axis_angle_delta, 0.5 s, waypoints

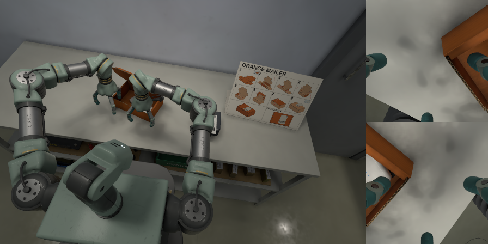R 493 43 890, -7 0 -100, -99 11 7, 100, tips 0 -58 147, 50 29 147, -50 29 147. L 553 228 880, -11 2 -99, 90 -43 -11, 109, tips 0 63 147, 54 -31 147, -54 -31 146. Base. Camera -68 -142 1754, 55 -1 -84, 12 -99 9

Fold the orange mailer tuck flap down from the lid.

right position: -0.1 -0.1 -4.0; rotation: -0.96 0.27 0.03 0.1; gripper: 10.0; thumb: 0.0 0.0 0.0; index: 0.0 0.0 0.0; middle: -0.1 0.1 0.0
left position: -0.2 0.3 -5.9; rotation: 0.39 0.19 -0.90 1.3; gripper: 10.4; thumb: 0.0 -0.2 0.0; index: -0.1 0.2 0.0; middle: 0.2 0.1 0.0
base: 0.0 0.0 0.0
